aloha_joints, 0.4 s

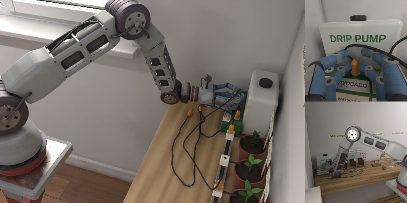R joints 39 63 97 -137 74 -103, 749 -605 91, 17 -99 -1, -99 -17 -1, 26, tips 18 -23 145, 18 18 147, -18 9 146, -18 -17 149. Torso joints 434. Base. Camera -199 -598 809, 73 25 -63, 33 -95 0
[0.686, 1.096, 1.688, -2.390, 1.296, -1.806, 0.20, 0.018, -0.023, 0.145, 0.018, 0.018, 0.147, -0.018, 0.009, 0.146, -0.018, -0.017, 0.149, 0.434, 0.000, 0.000, 0.000]

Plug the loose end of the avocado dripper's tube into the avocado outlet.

[0.684, 1.096, 1.683, -2.390, 1.297, -1.811, 0.45, 0.018, -0.054, 0.146, 0.018, 0.019, 0.147, -0.018, -0.014, 0.134, -0.018, 0.003, 0.141, 0.434, 0.000, 0.000, 0.000]
